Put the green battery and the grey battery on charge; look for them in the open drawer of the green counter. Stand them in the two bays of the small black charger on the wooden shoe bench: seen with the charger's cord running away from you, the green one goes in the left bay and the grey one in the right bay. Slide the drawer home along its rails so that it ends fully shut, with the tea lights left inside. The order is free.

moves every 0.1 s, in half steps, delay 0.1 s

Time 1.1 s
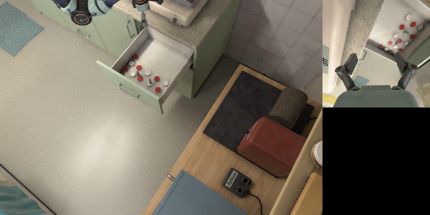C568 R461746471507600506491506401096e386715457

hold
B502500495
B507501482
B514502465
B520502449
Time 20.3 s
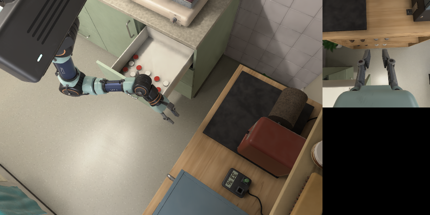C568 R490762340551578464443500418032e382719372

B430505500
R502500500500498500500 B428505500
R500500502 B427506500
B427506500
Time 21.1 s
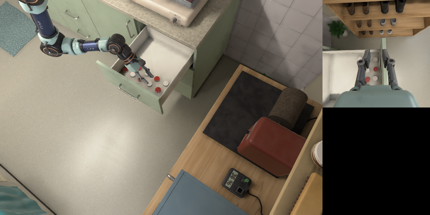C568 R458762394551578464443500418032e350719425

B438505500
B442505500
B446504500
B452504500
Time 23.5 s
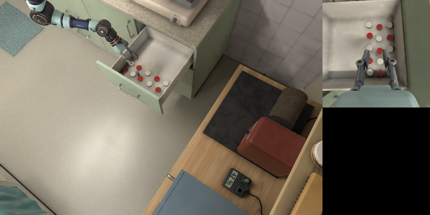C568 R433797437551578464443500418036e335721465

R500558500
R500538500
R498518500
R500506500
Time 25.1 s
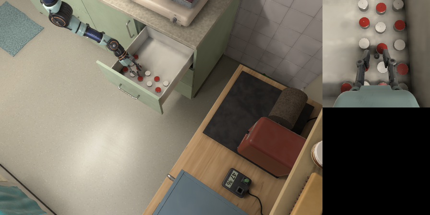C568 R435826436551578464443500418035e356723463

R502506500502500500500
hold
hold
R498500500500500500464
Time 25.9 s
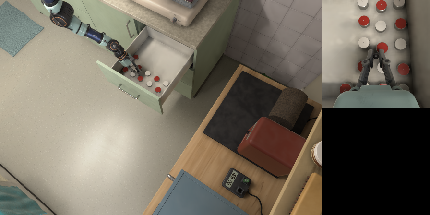C568 R435827436551578465443501418013e357723463

hold
hold
hold
R500494498
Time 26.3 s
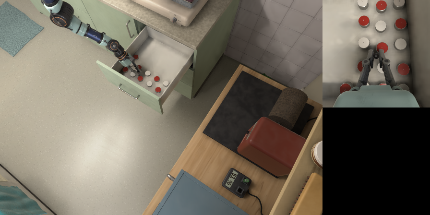C568 R435827436551578465443501418013e357723463

R502484498
R502474498
R502462498
R506440492498502500500
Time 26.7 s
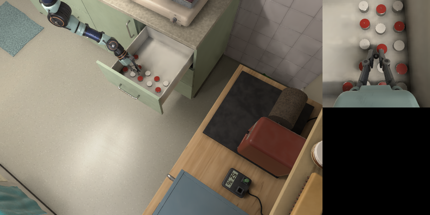C568 R436822435551578465443501418013e352723463

R512416486
R520404476500502500500
R526398468500504500500
R537400458498506500500
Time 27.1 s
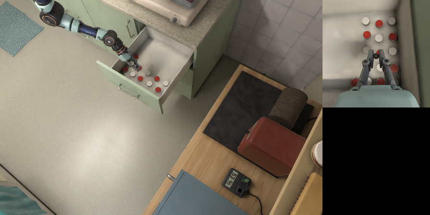C568 R439802431550579464442500419013e343722465

R541408452498508500500
R545414445500510500500
R549418441500510500500
R555424437498510500500
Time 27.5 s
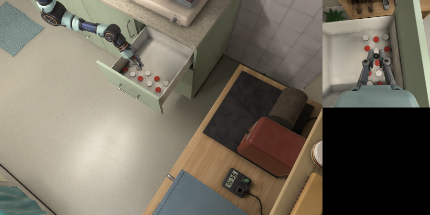C568 R449783420548579461437501423013e349723464

R555430435498510500500
R559432429498510500500
R559438429500510500500
R557446433500510500500
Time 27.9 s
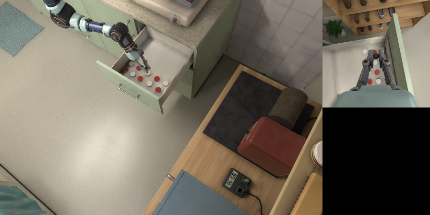C568 R461769405545579458431500427013e364722459

R551456441500510500500
R537468456498508500500
R524478470
R510490486
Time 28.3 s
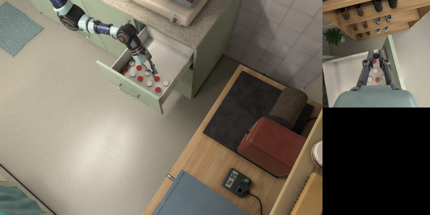C568 R469762395543578455428500431013e375719453

hold
hold
hold
hold
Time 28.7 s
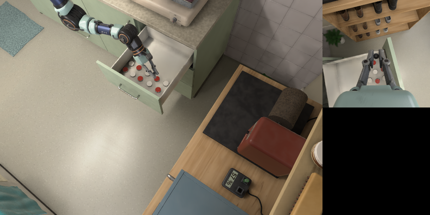C568 R470761394543578455428500431013e376719453

B504500500
B510500500
B518500500
B525499500
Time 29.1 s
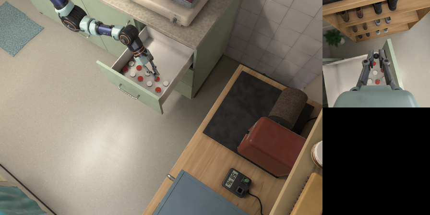C568 R472761392543578455428500431013e378719450

B532499500
B538499500
B545499500
B551499500
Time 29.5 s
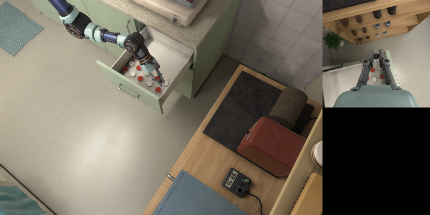C568 R481761378543578455428500431013e386719436

B555499500
B559499500
B563499500
B568499500
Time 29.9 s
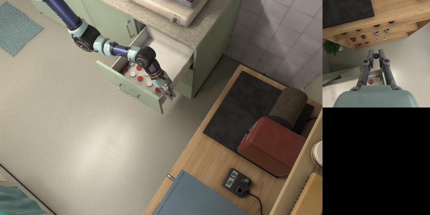C568 R494761357543578455428500431013e400719415

B570499500
B571499500
B572499500
B573499500
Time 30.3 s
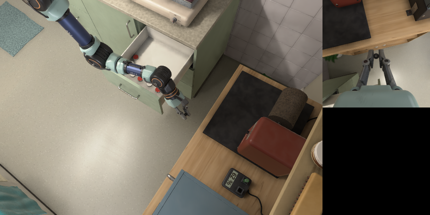C568 R512761331543578455428500431013e418719390

B572499500
B572499500
B569499500
B567499500
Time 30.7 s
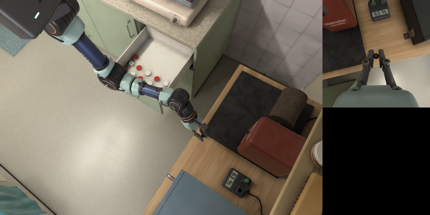C568 R529761305543578455428500431013e435719364

B563498500
B559499500
B555499500
B549499500
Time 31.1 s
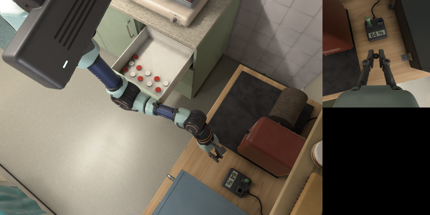C568 R543761284543578455428500431013e449719342

B544499500
B537499500
B530500500
B524500500
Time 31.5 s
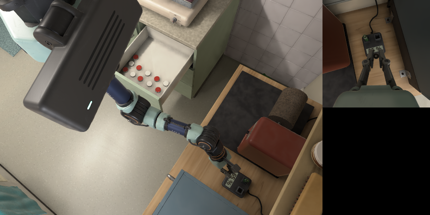C568 R553761270543578455428500431013e458719328

B517500500
B510500500
hold
hold
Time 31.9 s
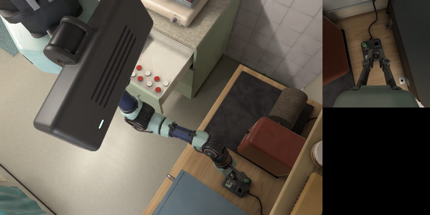C568 R556761266543578455428500431013e461719324

hold
hold
R508504492
R516512482
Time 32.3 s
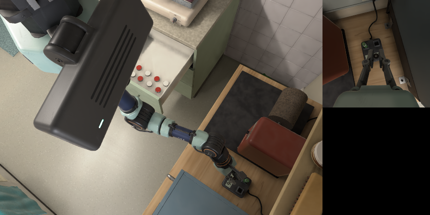C568 R556762265543578455428500431013e462719324

R528520468
R532528462
R534530462
R530534466
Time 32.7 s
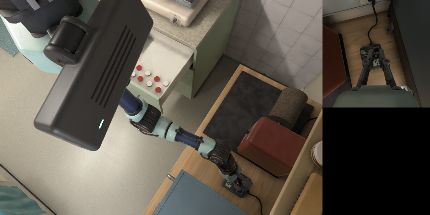C568 R563767258542578455428499431013e470716319

R520532476
R510524488
R502514496
hold
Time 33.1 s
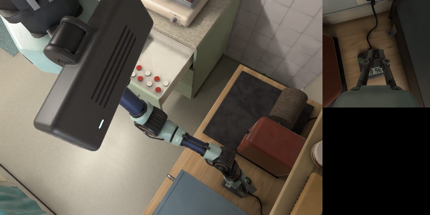C568 R566773255543578455428500431013e474713316

hold
hold
R500506500
R500512500
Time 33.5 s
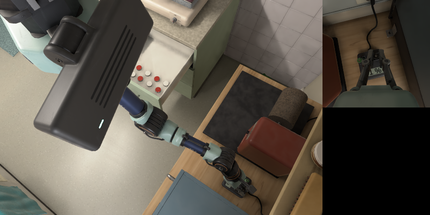C568 R566773255543578455428500431013e474713316

R500516500
R500516502
R498518502
R498518502502500500500
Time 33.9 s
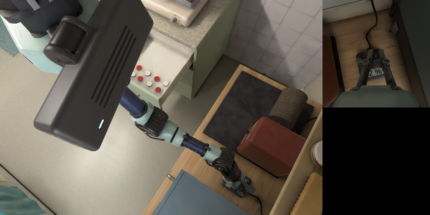C568 R566776255543578455428500431013e475713316

R494524502502500502500
R492528502
R490528504
R492524504
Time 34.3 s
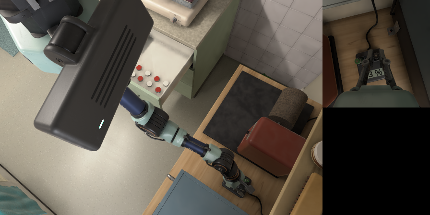C568 R566778255543578455428500431014e475713315

hold
hold
hold
R496506502
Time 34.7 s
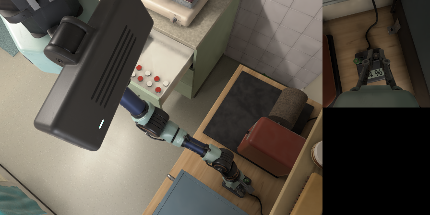C568 R566779255543578455428500431013e476713315

R500502500500500500500
R500500500
R500500500500500500511
hold
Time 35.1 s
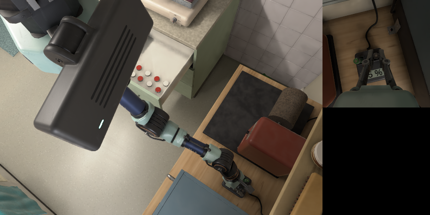C568 R566779255543578455428500431015e476712315

hold
hold
hold
hold
R500496500
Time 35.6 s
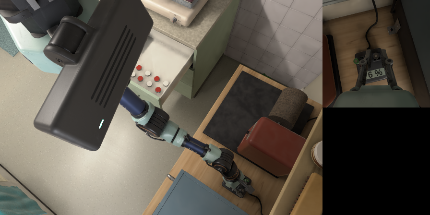C568 R566779255543578455428500431024e476712315

R500482500
R500464500
R500452500
R500452500
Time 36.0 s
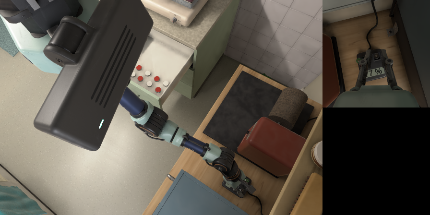C568 R566772255543578455428500431024e474713316

R500470498
hold
hold
R500500500500500500476
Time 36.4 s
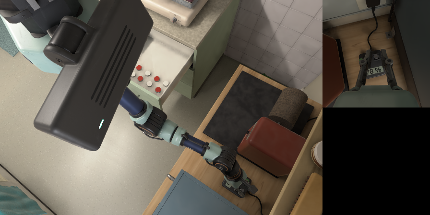C568 R566769254543578455428500431024e474714316

hold
hold
hold
hold
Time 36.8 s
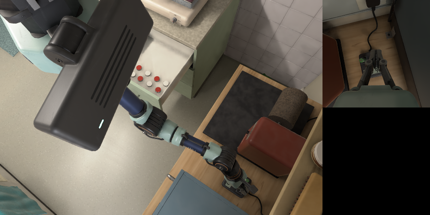C568 R566769255543578455428500431000e473714316

hold
hold
hold
R500510500
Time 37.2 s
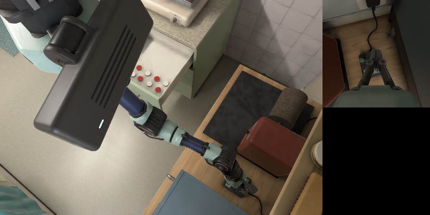C568 R566769255543578455428500431000e473714316

R500520500
R500516500
R500508500
R498510502
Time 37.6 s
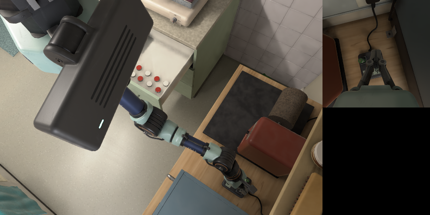C568 R566771254543578455428500431000e474713316

R496512502
R496514502502500502500
R494516504
R492522504
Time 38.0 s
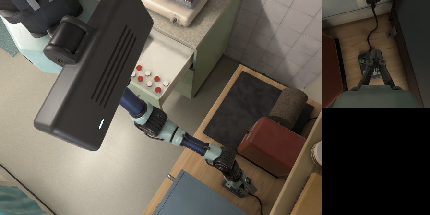C568 R566771254543578455428500431000e474713316

R492528504
R492530504502500504500
R490530506
R490526506
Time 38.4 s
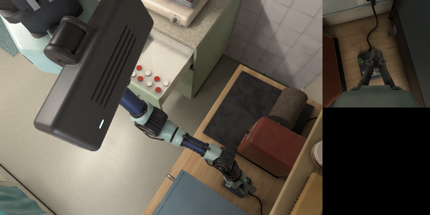C568 R566773254543578454428500431000e474713316

hold
hold
R496512502502500502500
R498500500500500500500
R496486502
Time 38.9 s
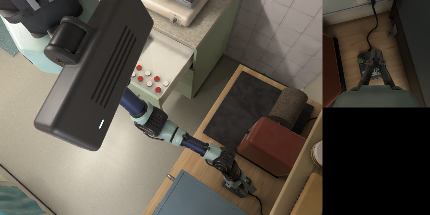C568 R566773255544578454428500431000e474714316

R488470508
R468462522
R444462537
R425470549
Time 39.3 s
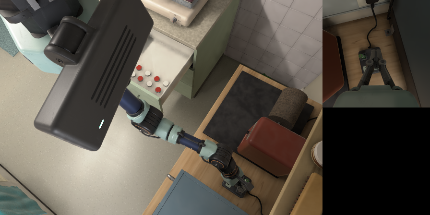C568 R559766259544578454428500431000e466717321

R415476555
R409484557
R409488557498500498500
R407492559
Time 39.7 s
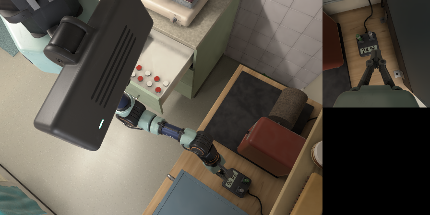C568 R540761271544577454428500431000e446722331

R411496557
R417498555
R425500549
R446500535
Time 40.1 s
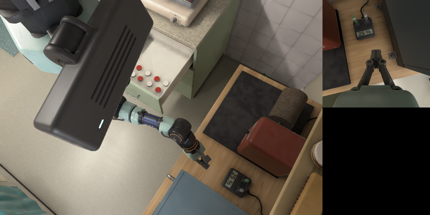C568 R523761282545577454428500431000e427722340

R464500524
R484500510
hold
hold
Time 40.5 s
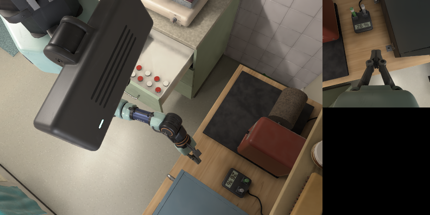C568 R518761285544577454428500431000e421721342

hold
hold
B500500505
B499500515
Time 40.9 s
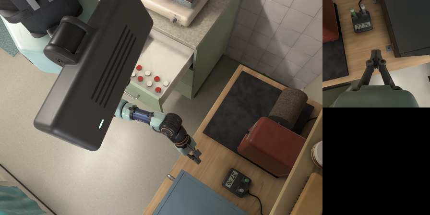C568 R518761286545577454428500430000e422721342

B499500526
B498499536
R500500500 B498499546
B498499555
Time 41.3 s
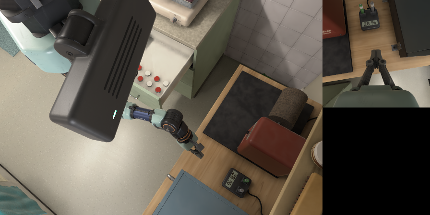C568 R522761295549577459436500423000e420721340

B498499562
B497498569
B497498575
B497498577
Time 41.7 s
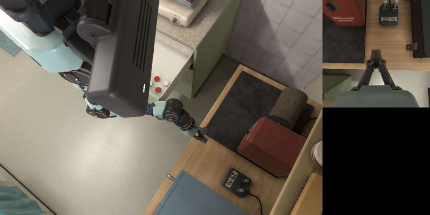C568 R527761313556577469452500412000e418721337

B497499579
B497499580
B497498579
B497498575
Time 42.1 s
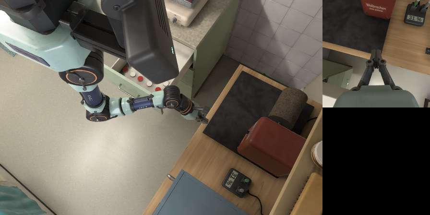C568 R529761335562577483474500403000e417721333

B497499573
B497499567
B498499562
B498499552
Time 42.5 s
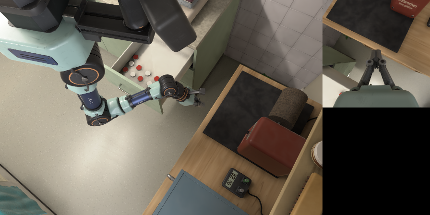C568 R525761354564577497495500400000e417721329

B498499543
B498499534
B499499524
B500500514
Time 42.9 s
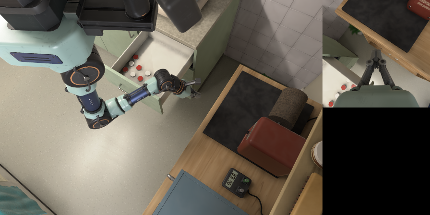C568 R522761363564577504506500400000e417721327

hold
hold
hold
hold
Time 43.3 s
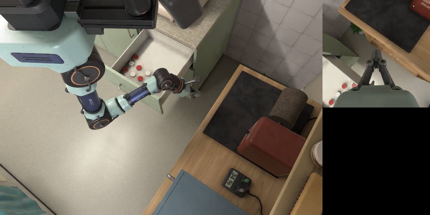C568 R522761364564577504507500400000e417721327

R484502504500498500500
R464506508500496500500
R438510513500492500500
R420512519500488502500
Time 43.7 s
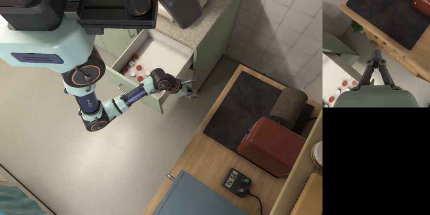C568 R512762366564577507511500401000e412719322

R402516521500484502500
R398518521500480502500
R394518521500478504500
R394518521500478504500
